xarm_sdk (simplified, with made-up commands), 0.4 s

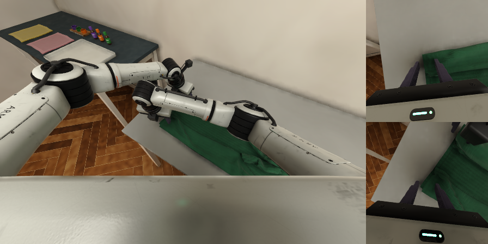R 472 101 834, 26 -5 -97, -20 -98 0, 54. L 630 -20 835, 34 -26 -91, -59 -80 1, 51. Base. Head 0 58. Camera 139 0 1349, 53 0 -85, 0 -100 0
right.set_servo_cartesian([471.8, 101.3, 833.7, -180.0, -15.1, -11.5])
right.set_gripper_position(357)
left.set_servo_cartesian([630.2, -20.3, 834.8, 179.7, -25.2, -36.3])
left.set_gripper_position(336)
base.move(0.0, 0.0, 0.0)
head.move(0.0, 58.1)

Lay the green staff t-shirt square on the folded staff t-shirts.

right.set_servo_cartesian([471.7, 101.6, 829.5, -179.9, -15.2, -11.5])
left.set_servo_cartesian([630.1, -20.0, 831.0, 179.7, -25.1, -36.3])
